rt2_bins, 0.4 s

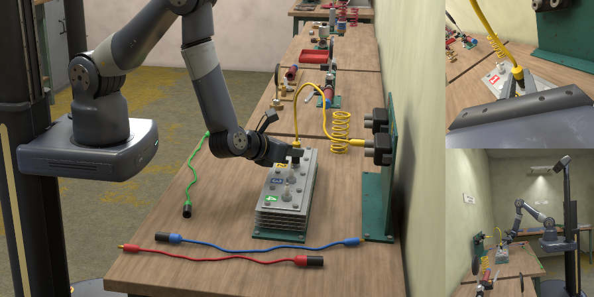R 558 25 106, 61 72 -33, 77 -64 1, 19. Base. Camera 673 -1360 659, -20 91 -37, 98 21 0

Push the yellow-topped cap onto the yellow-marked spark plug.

0 128 128 128 128 128 128 182 128 128 128
